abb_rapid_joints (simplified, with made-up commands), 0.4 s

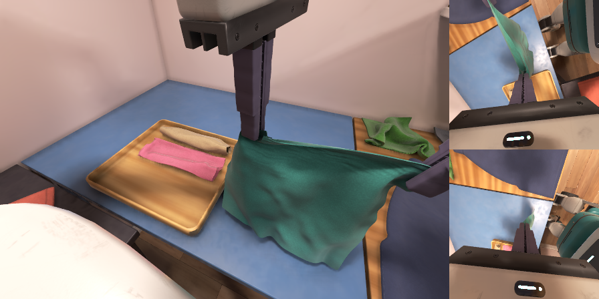R joints 126 33 -85 105 123 -95 -19, 365 -74 237, 9 15 -98, -99 -12 -11, 2. L joints 151 36 -110 110 137 -88 148, 341 123 248, 11 -6 -99, -98 14 -12, 2. Torso joints 201. Base. Head 32 42. Camera 140 44 397, 63 39 -67, 53 -85 0
T_ROB_R: MoveAbsJ [125.9,32.6,-84.8,105.2,123.1,-94.7,-19.5], v10, fine, tool0;
T_ROB_R: g_MoveTo 2.0;
T_ROB_L: MoveAbsJ [151.4,35.7,-110.1,110.0,136.5,-87.5,148.1], v10, fine, tool0;
T_ROB_L: g_MoveTo 2.4;
Set_torso [201.3];
Set_base [0.0,0.0,0.0];
Set_head [32.0,42.0];

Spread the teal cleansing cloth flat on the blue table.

T_ROB_R: MoveAbsJ [118.7,29.2,-90.1,97.2,114.7,-90.3,-27.4], v300, fine, tool0;
T_ROB_R: g_MoveTo 3.0;
T_ROB_L: MoveAbsJ [144.0,33.3,-117.4,105.1,129.1,-81.0,149.4], v300, fine, tool0;
T_ROB_L: g_MoveTo 3.1;
Set_head [32.1,42.0];
